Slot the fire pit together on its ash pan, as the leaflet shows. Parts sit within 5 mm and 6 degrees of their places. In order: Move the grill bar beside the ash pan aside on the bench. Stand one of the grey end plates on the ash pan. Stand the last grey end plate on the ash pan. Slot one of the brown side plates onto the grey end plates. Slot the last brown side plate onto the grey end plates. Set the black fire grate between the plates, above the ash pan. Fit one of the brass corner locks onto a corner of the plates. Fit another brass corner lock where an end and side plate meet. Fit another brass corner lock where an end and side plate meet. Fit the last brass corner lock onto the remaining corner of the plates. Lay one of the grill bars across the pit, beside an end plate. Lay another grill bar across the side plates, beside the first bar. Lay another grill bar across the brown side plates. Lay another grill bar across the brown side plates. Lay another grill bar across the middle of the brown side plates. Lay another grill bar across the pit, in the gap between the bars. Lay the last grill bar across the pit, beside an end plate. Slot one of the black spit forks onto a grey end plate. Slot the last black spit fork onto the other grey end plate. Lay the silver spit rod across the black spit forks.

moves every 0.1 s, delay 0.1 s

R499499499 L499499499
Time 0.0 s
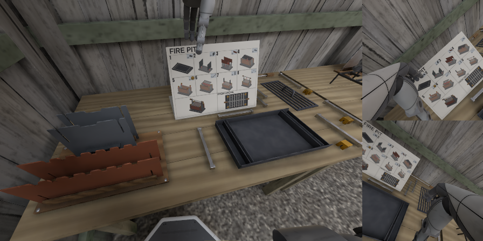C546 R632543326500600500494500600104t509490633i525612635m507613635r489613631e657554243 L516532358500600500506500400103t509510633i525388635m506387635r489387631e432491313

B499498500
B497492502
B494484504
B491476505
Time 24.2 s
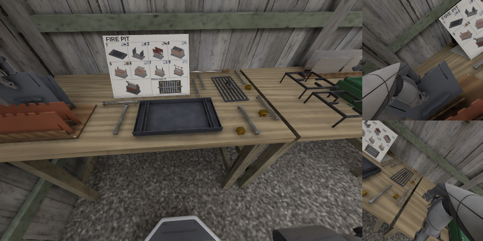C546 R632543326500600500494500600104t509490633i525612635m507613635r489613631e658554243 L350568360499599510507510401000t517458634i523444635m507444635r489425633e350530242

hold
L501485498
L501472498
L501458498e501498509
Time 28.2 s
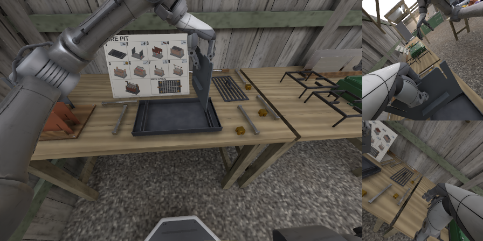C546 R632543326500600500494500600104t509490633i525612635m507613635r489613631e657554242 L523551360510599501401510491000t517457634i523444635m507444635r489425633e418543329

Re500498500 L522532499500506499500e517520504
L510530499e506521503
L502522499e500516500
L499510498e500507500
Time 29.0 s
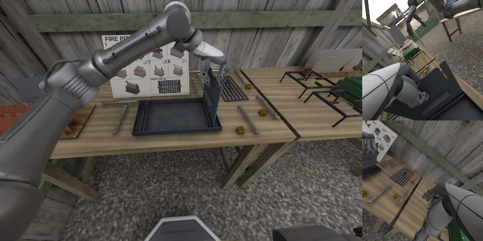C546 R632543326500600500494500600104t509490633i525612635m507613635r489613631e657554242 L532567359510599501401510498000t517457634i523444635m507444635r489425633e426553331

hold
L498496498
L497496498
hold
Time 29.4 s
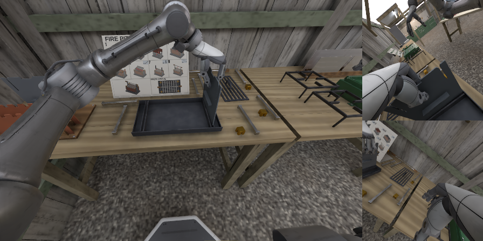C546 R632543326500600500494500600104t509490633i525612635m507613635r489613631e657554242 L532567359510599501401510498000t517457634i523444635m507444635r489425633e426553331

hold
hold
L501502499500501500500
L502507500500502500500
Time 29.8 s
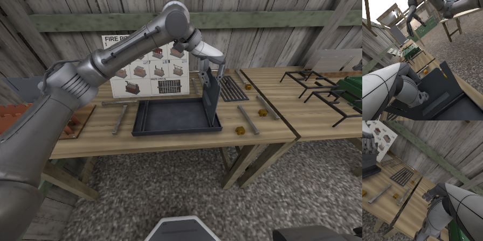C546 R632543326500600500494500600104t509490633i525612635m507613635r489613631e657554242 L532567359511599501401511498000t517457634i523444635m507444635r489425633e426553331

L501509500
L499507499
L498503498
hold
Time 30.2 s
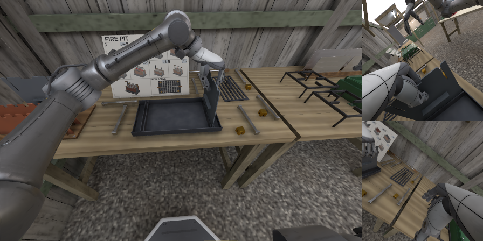C546 R632543326500600500494500600104t509490633i525612635m507613635r489613631e657554242 L533572360510599500401510500000t517457634i523444635m507444635r489425633e426556331

hold
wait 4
L500496498
hold
L499497499
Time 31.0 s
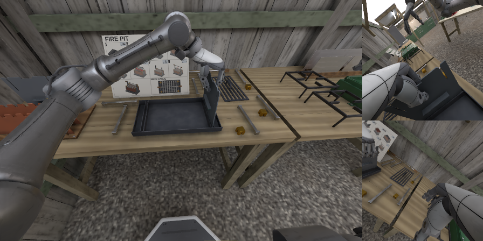C546 R632543326500600500494500600104t509490633i525612635m507613635r489613631e657554242 L533572360510599500401510500000t517457634i523444635m507444635r489425633e426556331

hold
hold
L500500498
L500505498
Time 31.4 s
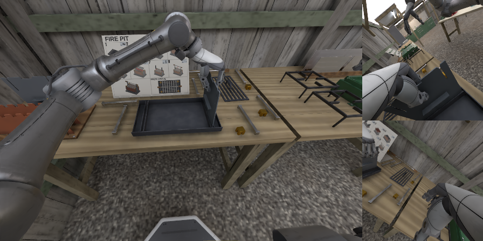C546 R632543326500600500494500600104t509490633i525612635m507613635r489613631e657554242 L533573360510599500401510500000t517457634i523444635m507444635r489425633e426556331

L500507498
L500505499
L500502498
hold
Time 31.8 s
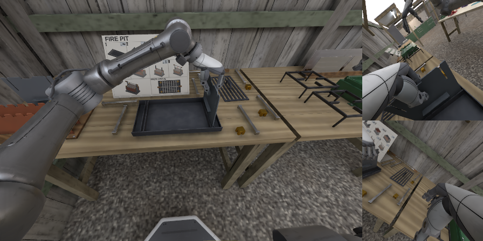C546 R632543326500600500494500600104t509490633i525612635m507613635r489613631e657554242 L533576360510599500401510500000t517457634i523444635m507444635r489425633e426558331

L499498498
hold
L499500499t504479492i499511495m499508496
Lt501493498i500504499m500503499
Lt500501500i500499500m500499500
Lr500499500
Li500499500m500499500r500498500
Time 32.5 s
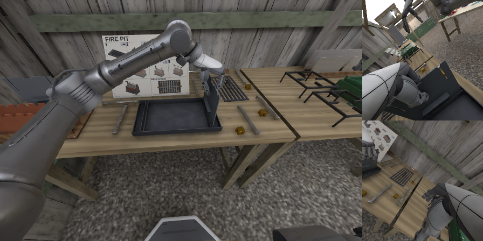C546 R632543326500600500494500600104t509490633i525612635m507613635r489613631e657554242 L533576360510599501401510500000t517459634i523443635m507444636r489425633e427559331

Lt500500499i500499500m500499500r500498500
Lt500502500i499497500m500497500r500496500
Lt499507500i500492500m500491500r500495499
Lt498510500i501489500m500488499r500493499
Lt498511500i502488501m500488500r499492499
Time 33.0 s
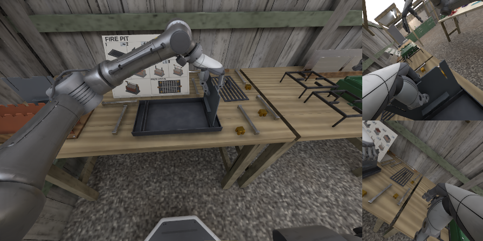C546 R632543326500600500494500600104t509490633i525612635m507613635r489613631e657554242 L533577360510599500401510500007t517462634i522438635m507439636r489420632e426559331

Lt499507500m499492500r499495499
Lr500499500
Lr500502500
Lr500503500
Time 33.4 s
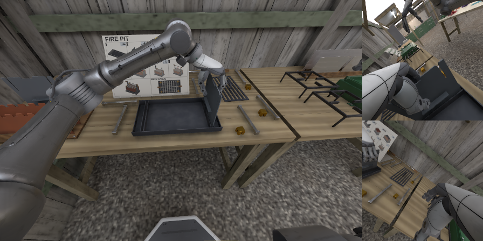C546 R632543326500600500494500600104t509490633i525612635m507613635r489613631e657554242 L533577360510599500401510500029t515472634i524427636m506427635r489414631e426559331

Lr500503500
Lr500503500
L499498499r500503500
Lr500503500
L499496499
L499487499r500503500
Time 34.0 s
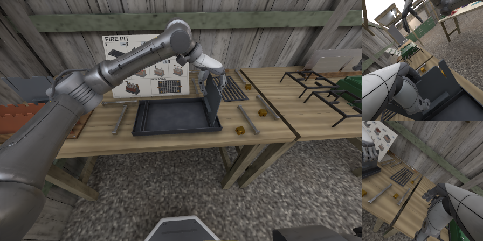C546 R632543326500600500494500600104t509490633i525612635m507613635r489613631e657554242 L533576360510599500401510500030t515473634i524427636m506426635r489419631e427559331

L499475498
L499462498r500503500
L496453499r500503500
L484453500500496500500r500503500
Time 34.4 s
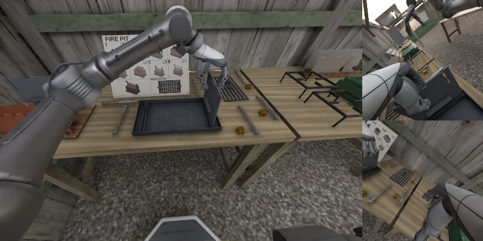C546 R632543326500600500494500600104t509490633i525612635m507613635r489613631e657554242 L533567360510599500401510500030t515473634i524427636m506426635r489422631e428553332

L469461500500492500500r500503500
L455477501500489500500
L447490502500487500500e455496487
L443498503500486500500
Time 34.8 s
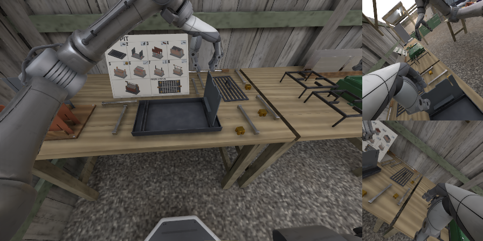C546 R632543326500600500494500600104t509490633i525612635m507613635r489613631e657554242 L522551361510599502401510489030t515473634i524426636m506426635r489426631e419544330

L443499503500486500500
L444499502500486500500
L444499502499486500500
L444499502499486501500
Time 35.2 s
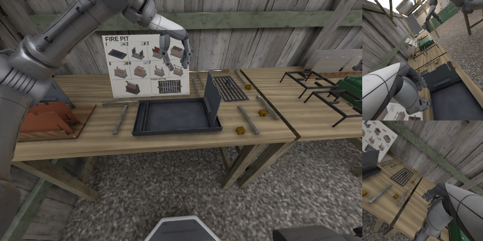C546 R632543326500600500494500600104t509490633i525612635m507613635r489613631e658554242 L498551363510599505406511469030t515473634i524426636m506426635r489426631e398545321

L444499503499486501500
L443498503500486500500
L443499502500486500500
L443499502500486501500
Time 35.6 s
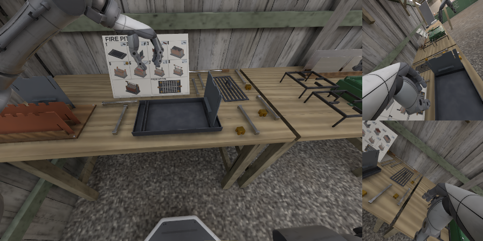C546 R632543326500600500494500600104t509490633i525612635m507613635r489613631e658554242 L474551365509599506414511450030t515473634i524426636m506426635r489426631e381546310

L444499503500486501500e471494468
L444498503500486500500e473493467
L444499503500486500500e476496468
L443499502500486501500e479496469
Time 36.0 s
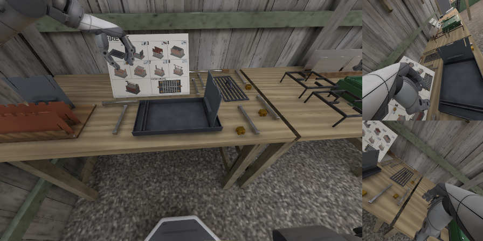C546 R632543326500600500494500600104t509490633i525612635m507613635r489613631e658554242 L450550366508599508427511433030t515473634i524426636m506426635r489426631e368544296

L443499502499486501500e482497471
L444498503500486500500e484498472
L445499503500486500500e486497473
L444499503500486501500e488493473
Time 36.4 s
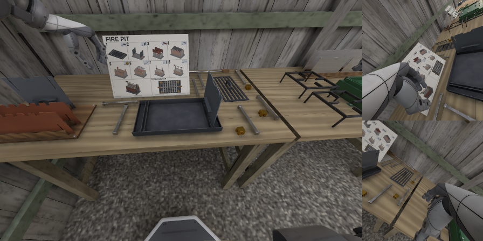C546 R632543326500600500494500600104t509490633i525612635m507613635r489613631e658554242 L426550368506599509442511419030t515473634i524426636m506426635r489426631e359543282

L444499502500486501500e490493475
L444499502500486501500
L444498503500486500500
L444499503500485500500
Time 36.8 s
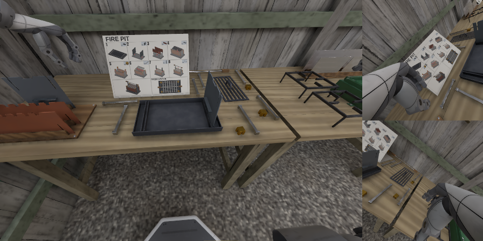C546 R632543326500600500494500600104t509490633i525612635m507613635r489613631e658554243 L402550370504599510460511409030t515473634i524426636m506426635r489426631e354540271

L445499503500485501500
L445499503500486501500
L444499502500486501500
L444499502500486501500
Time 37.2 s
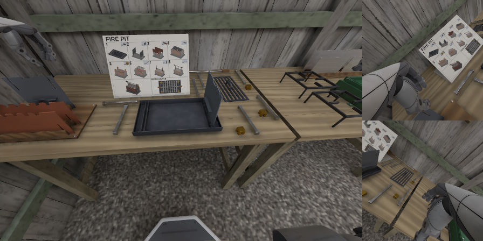C546 R632543326500600500494500600104t509490633i525612635m507613635r489613631e658554243 L378550372503599510481510402030t515473634i524426636m506426635r489426631e353539265

L446500503501486501500
L452508503501487501500
L460517502500490501500
L476523501500494501500
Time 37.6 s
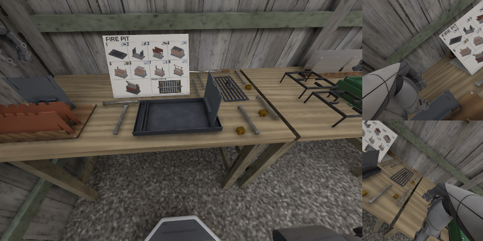C546 R632543326500600500494500600104t509490633i525612635m507613635r489613631e658554243 L355551374500599511501511401030t515473634i524426636m506426635r489426631e352539263

L491522500
L499513499500499500500
hold
hold
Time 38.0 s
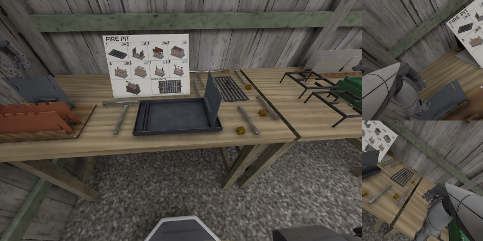C546 R632543326500600500494500600104t509490633i525612635m507613635r489613631e658554243 L349560374500599510506510401030t515473634i524426636m506426635r489426631e351541261

hold
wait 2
L501500499
hold
hold
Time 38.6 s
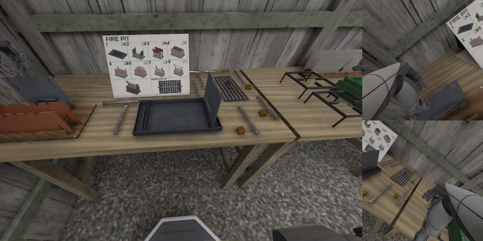C546 R632543326500600500494500600104t509490633i525612635m507613635r489613631e658554243 L349560374500599510506510401030t515473634i524426636m506426635r489426631e351541261

hold
L500510498t500497500i500505500m500504500r500504500e499500496
L500522498t501496500i500507500m500505500r500505500e498502493
L500531498t501496500i500507499m500505500r500505500
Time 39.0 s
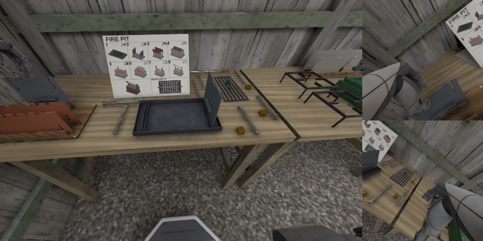C546 R632543326500600500494500600104t509490633i525612635m507613635r489613631e658554242 L349563374500599510506510401026t515471634i524429636m506428635r489428631e351541260

L500532499t501496500i500507499m500505500r500505500
L500528499t501497500i500506500m500505500r500505500
L500522499t501497500m500505500r500505500
L500512498t501496500i500505500m500505500r500505500
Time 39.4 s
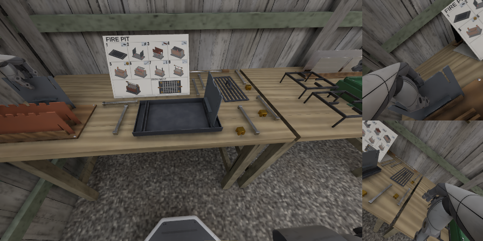C546 R632543326500600500494500600104t509490633i525612635m507613635r489613631e658554242 L349576374500599510506510401014t516466634i525438636m506435636r489435631e350544257

Li500506500m500505500r500505500
Lt501496501i500506500m500506500r500505500
Lt501496501m500506500r500506500
Lt501495500
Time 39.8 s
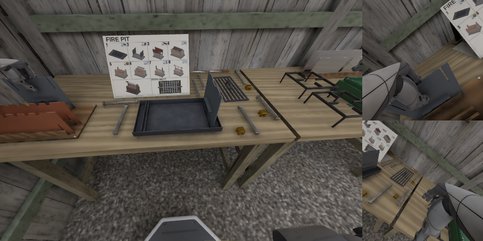C546 R632543326500600500494500600104t509490633i525612635m507613635r489613631e658554243 L349578374500599510506510401003t516462635i525443636m506442636r489441632e350545256

Lt501493499
Lt501492497i499506498m500502498r500504500
Lt502481493i498512495m500505497r500504498
Lt503471487i496518492m500509495r500506497
Lt504469485i495518491r500506497
Lt504469486i495518492r500505498
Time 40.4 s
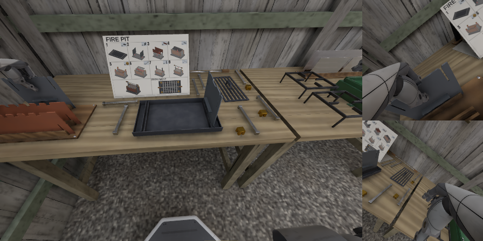C546 R632543326500600500494500600104t509490633i525612635m507613635r489613631e658554242 L349578374500599510506510401000t517459634i526446636m507445635r489445631e350545256

Lt503469486
Lr500494500
hold
Lr501494500
Lm498509495r500494499
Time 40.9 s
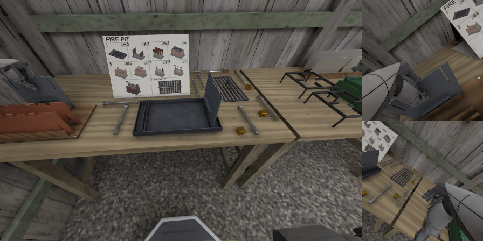C546 R632543326500600500494500600104t509490633i525612635m507613635r489613631e658554242 L349578374500599510506510401000t517458634i525445636m508445635r489441631e350545256

Lr500493500
Lr499492501
Lr500490502
hold
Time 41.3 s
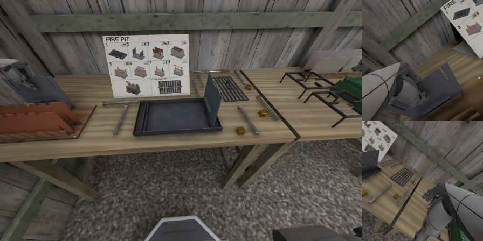C546 R632543326500600500494500600104t509490633i525612635m507613635r489613631e658554242 L349578374500599510507510401000t517458634i525445636m506445635r489433631e350545256

hold
hold
L500488499
L500478499
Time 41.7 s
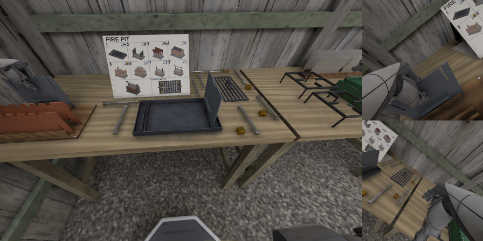C546 R632543326500600500494500600104t509490633i525612635m507613635r489613631e658554242 L349578374500599510507510401000t517458634i525445636m506445635r489426633e350545256

L500471499
L501469498
L502478498
hold
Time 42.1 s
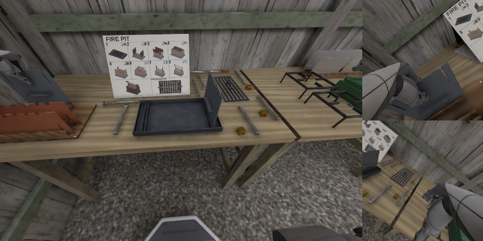C546 R633543326500600500494500600104t509490633i525612635m507613635r489613631e658554242 L349570374500599510507510401000t517458634i525445636m506444635r489425633e351543257

hold
hold
L510495497500503501500
L522493495501508501500
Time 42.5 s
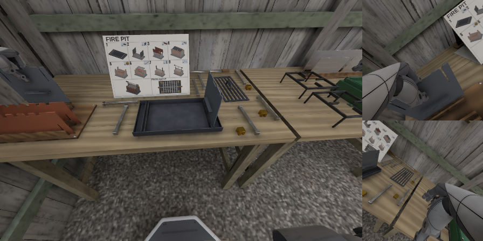C546 R633543326500600500494500600104t509490633i525612635m507613635r489613631e658554242 L349568374500599510506510401000t517458634i525445636m506444635r489425633e351543258

L533492493501512500500
L541493492500515499500
L546492492500517499500
L548492492500519500500
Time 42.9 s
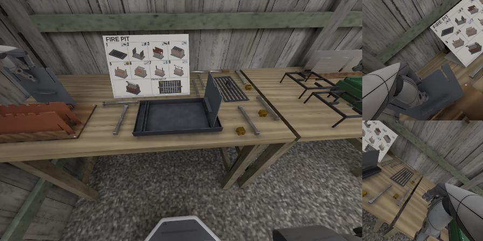C546 R632543326500600500494500600104t509490633i525612635m507613635r489613631e658554242 L361567372501599511491511401000t517458634i525445636m506444635r489425633e350542256

L549492491500519500500e502499508
L549492491500519499500
L549491491499519499500
L549491491499519499500
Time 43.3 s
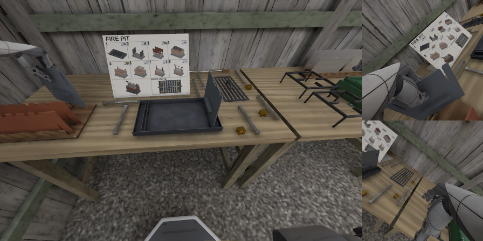C546 R632543326500600500494500600104t509490633i525612635m507613635r489613631e658554242 L382565369503599510464511407000t517458634i525445636m506444635r489425633e351541258

L550492492500519499500
L549492492500519499500
L549492491500519499500
L549492491500519499500
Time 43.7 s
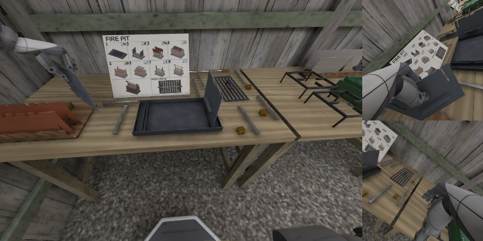C546 R632543326500600500494500600104t509490633i525612635m507613635r489613631e658554242 L402563365506599508440510421000t517458634i525445636m506444635r489425633e352544265

L549492492500519500500
L549492492499519500500e512506530
L549492492499519499500e514505531
L548492492500519499500e516505532
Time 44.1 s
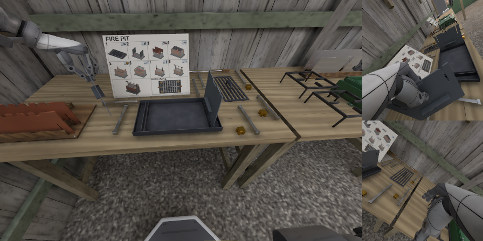C546 R632543326500600500494500600104t509490633i525612635m507613635r489613631e658554242 L423561362508600506420510440000t517458634i525445636m506444635r489425633e356547277

L548493491500518499500
L549492491500518499500
L548492492500519500500
L547494492500519500500
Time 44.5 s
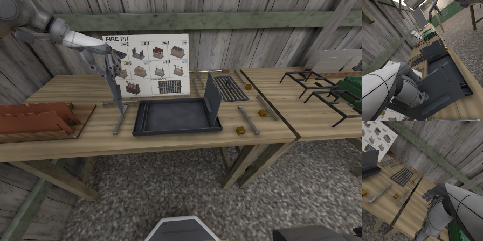C546 R632543326500600500494500600104t509490633i525612635m507613635r489613631e658554242 L444559358510599503407510464000t517458634i525445636m506444635r489425633e364549290

L541503493499516500500
L534513493499513499500
L520518495500508499500
L507518497
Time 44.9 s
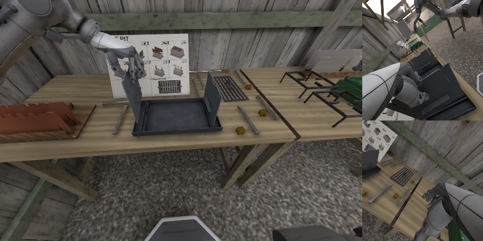C546 R632543326500600500494500600104t509490633i525612635m507613635r489613631e658554242 L462562356510600500401510488000t517458634i525445636m506444635r489425633e374553303

L500510498
hold
hold
hold
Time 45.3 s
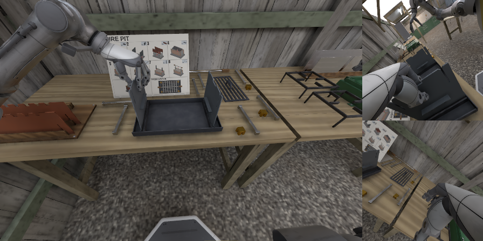C546 R632543326500600500494500600104t509490633i525612635m507613635r489613631e658554242 L465568355510599499401510490000t517458634i525445636m506444635r489425633e375556303

hold
hold
L497496498
hold
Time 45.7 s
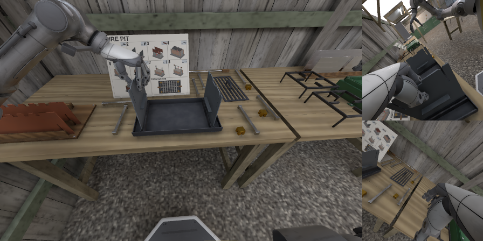C546 R632543326500600500494500600104t509490633i525612635m507613635r489613631e658554242 L465568355510599499401510490000t517458634i525445636m506444635r489425633e374556303

hold
hold
L499502500
L500507500
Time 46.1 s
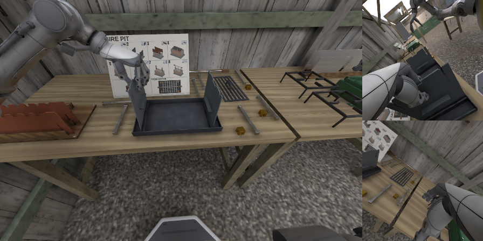C546 R632543326500600500494500600104t509490633i525612635m507613635r489613631e658554242 L464567355510599500401510490000t517458634i525445636m506444635r489425633e374556303

L500509499501500500500
L499507498
L498503498
hold
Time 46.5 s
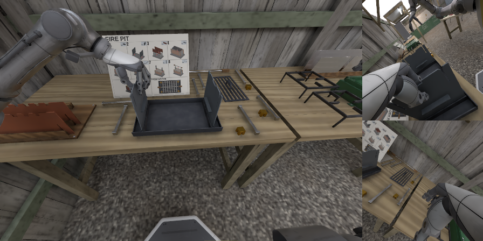C546 R632543326500600500494500600104t509490633i525612635m507613635r489613631e658554242 L464572355510599500401510490000t517458634i525445636m506444635r489425633e374559302

hold
hold
L500501499
L500505499
L500507499
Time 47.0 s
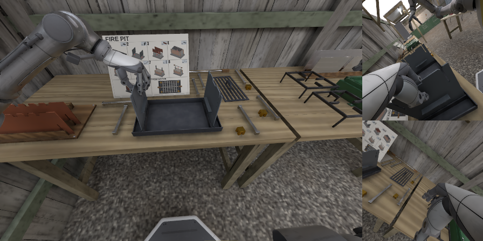C546 R632543326500600500494500600104t509490633i525612635m507613635r489613631e658554242 L464573355510599500401510490000t517458634i525445636m506444635r489425633e374559302

L499505499
L499502498
hold
hold
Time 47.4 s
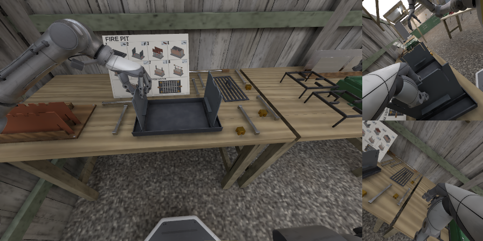C546 R632543326500600500494500600104t509490633i525612635m507613635r489613631e658554242 L464576355510599500401510490000t517458634i525445636m506444635r489425633e373561302

hold
L499500499t503484494i498509496m500505497
Lt500501500i500501500m500501500
Li500499500m500499500r500499500
hold
Lt500499500i500496501m500499500r500498500
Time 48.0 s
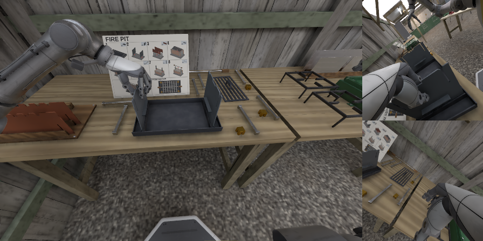C546 R632543326500600500494500600104t509490633i525612635m507613635r489613631e658554242 L464576356510599500401510490000t517461635i525445636m506443636r489425633e373561302

Lt500499499i500497500m500498500r500498500
Lt500503499i500494500m500495500r500495500
Lt499507499i500490497m500491500r500494499
Lt498511500i500484499m500489500r500493499
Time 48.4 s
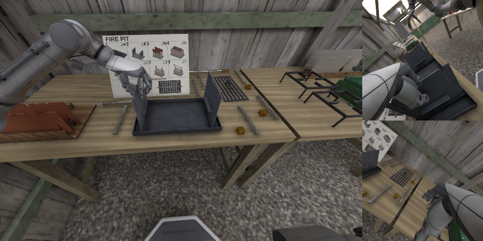C546 R632543326500600500494500600104t509490633i525612635m507613635r489613631e658554242 L464577356510599500401510490003t516462634i525444636m506441635r489422633e373562302

Lt498510500i500484500m500489500r500492499
Lt498510500i500487501m500489500r500491499
Lt499507500i500492500m500491500r500493499
Lt499504500
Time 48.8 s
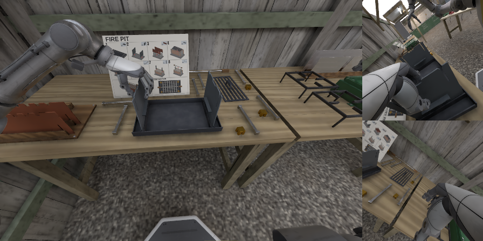C546 R632543326500600500494500600104t509490633i525612635m507613635r489613631e658554242 L464577356510599500401510490031t515474634i525426635m506427635r489412632e373562302

Lt500501500r500500501
Lr500502500
Lr500503500
Lr500503500
